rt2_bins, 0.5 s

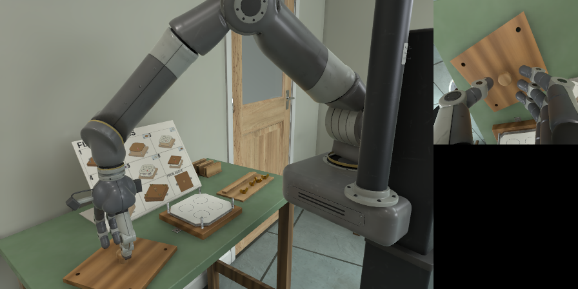R 349 518 865, 0 0 -100, 100 0 0, 47, tips 0 -37 176, 30 34 178, 0 33 178, -30 34 178. Base. Camera -293 671 1279, 79 -55 -27, -58 -81 -3

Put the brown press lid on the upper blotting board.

0 128 128 108 128 129 129 234 128 134 127 128 123 128 128 123 128 128 123 128 128 128 128
